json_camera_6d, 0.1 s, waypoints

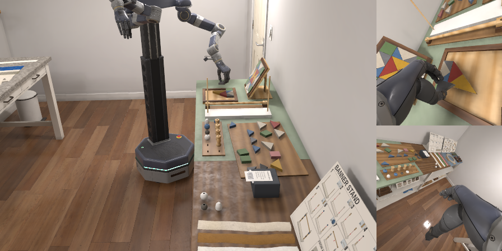R -356 -528 2092, 6 90 43, 39 38 -84, 96, tips 15 -12 123, 21 106 124, 4 106 125, -13 107 122, -28 104 102. L 250 -317 2595, 4 89 45, -67 -31 68, 23, tips 15 -27 124, 23 -65 125, 6 -65 125, -10 -43 56, -22 -42 51. Base. Camera 1009, -4 -89 -46
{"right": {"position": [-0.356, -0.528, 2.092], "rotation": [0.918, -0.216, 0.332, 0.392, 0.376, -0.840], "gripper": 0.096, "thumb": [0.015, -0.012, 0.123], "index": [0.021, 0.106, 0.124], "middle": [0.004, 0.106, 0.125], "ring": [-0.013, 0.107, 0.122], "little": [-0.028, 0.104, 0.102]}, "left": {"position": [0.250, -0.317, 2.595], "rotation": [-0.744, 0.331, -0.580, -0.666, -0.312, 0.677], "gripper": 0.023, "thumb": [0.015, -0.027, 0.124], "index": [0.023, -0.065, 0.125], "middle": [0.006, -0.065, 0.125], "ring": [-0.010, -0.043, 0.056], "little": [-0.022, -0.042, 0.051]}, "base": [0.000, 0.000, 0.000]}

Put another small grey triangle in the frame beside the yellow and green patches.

{"right": {"position": [-0.356, -0.528, 2.092], "rotation": [0.915, -0.214, 0.342, 0.400, 0.377, -0.835], "gripper": 0.096, "thumb": [0.015, -0.012, 0.123], "index": [0.021, 0.106, 0.124], "middle": [0.004, 0.106, 0.125], "ring": [-0.013, 0.107, 0.122], "little": [-0.028, 0.104, 0.102]}, "left": {"position": [0.257, -0.292, 2.617], "rotation": [-0.727, 0.339, -0.598, -0.686, -0.304, 0.661], "gripper": 0.009, "thumb": [0.016, -0.038, 0.121], "index": [0.022, -0.059, 0.123], "middle": [0.006, -0.060, 0.123], "ring": [-0.010, -0.043, 0.056], "little": [-0.021, -0.041, 0.052]}, "base": [0.000, 0.000, -0.001]}
